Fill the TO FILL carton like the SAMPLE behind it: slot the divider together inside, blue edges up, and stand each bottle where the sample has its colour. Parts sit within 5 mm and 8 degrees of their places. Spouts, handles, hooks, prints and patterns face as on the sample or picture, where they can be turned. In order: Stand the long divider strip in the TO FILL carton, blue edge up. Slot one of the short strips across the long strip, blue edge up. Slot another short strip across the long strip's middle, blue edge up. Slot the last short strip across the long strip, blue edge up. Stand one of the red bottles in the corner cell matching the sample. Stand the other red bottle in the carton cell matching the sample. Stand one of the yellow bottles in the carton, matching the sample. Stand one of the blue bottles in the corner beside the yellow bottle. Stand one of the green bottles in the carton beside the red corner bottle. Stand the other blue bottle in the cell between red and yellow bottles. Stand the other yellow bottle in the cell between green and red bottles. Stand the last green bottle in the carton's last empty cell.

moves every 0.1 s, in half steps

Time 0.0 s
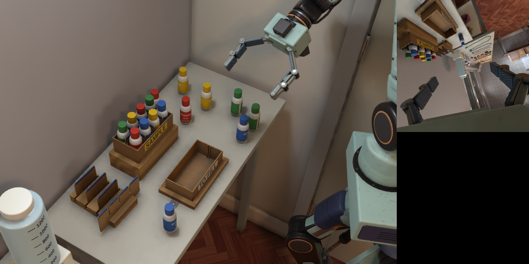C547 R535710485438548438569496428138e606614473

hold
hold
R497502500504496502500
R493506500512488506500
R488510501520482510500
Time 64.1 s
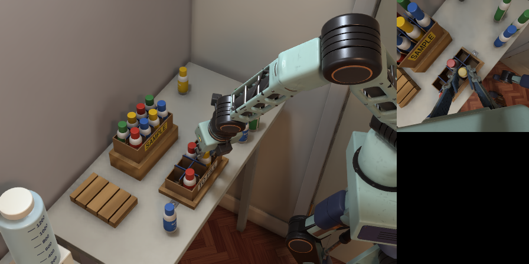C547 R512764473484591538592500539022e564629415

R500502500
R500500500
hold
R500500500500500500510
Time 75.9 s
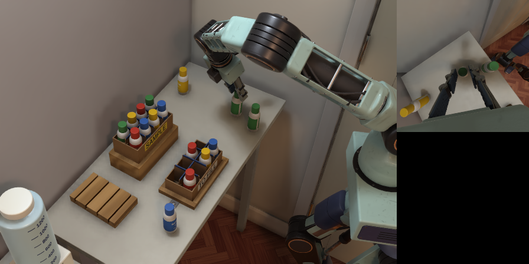C547 R535766535532591527565500424031e538652449

hold
hold
hold
R500500500500500500494
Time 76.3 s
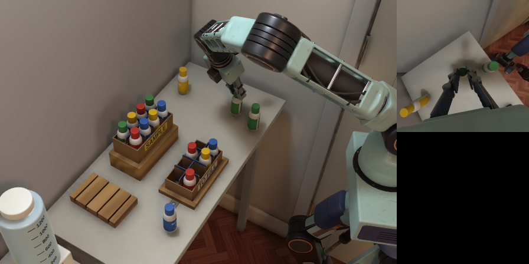C547 R535766535532591527565500424022e538652449

hold
hold
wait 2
R500486500500490500500
R500472500500478500500
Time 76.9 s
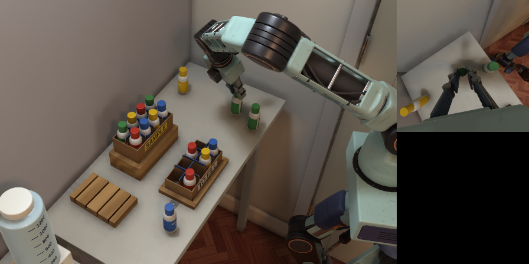C547 R535765535531591528567500426022e539650448

R500462497500470500500
R499462496500466500500
R498464494500464500500
R499466491500462500500
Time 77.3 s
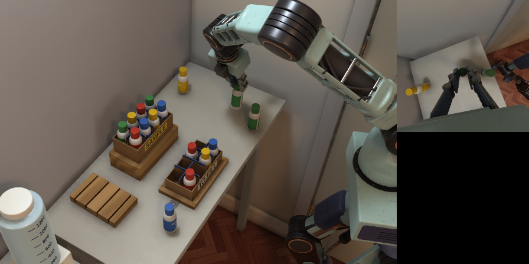C547 R535757535522591535583501445022e546640445

R496466488502462499500
R492468486500464497500
R490470483499464498500
R489474478500464500500
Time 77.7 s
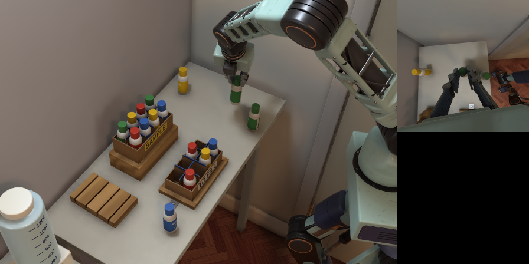C547 R533750531512591540596500471022e555630442

R488478474500464500500
R486480473500464500500
R486484473497462500500
R485488472497464500500
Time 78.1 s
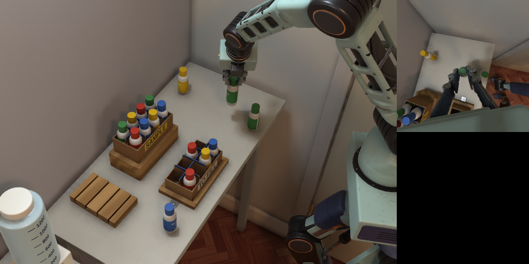C547 R530745525500591542600500500022e566623440

R483490470500464500500
R483492470500464500500
R483492470500464500500
R483494470498462501500
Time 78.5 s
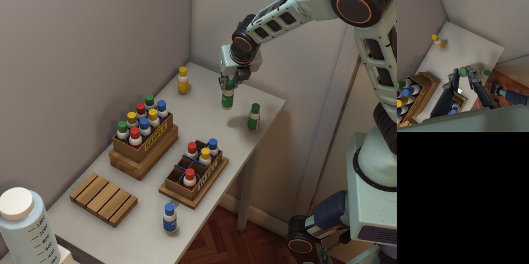C547 R526743519488591541596500527022e574618441

R484494467498462501500
R483492470500462500500
R483492470500462500500
R483494470499464498500
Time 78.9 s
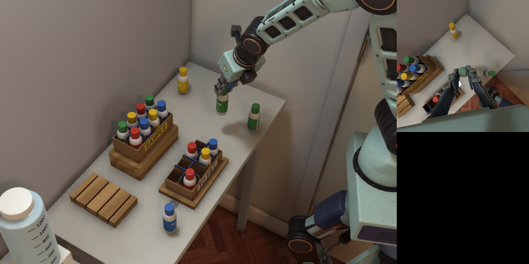C547 R523741512477591535584501554022e583614445

R482492471498464501500
R483492470498464501500
R485492469500464500500
R483492470500462500500
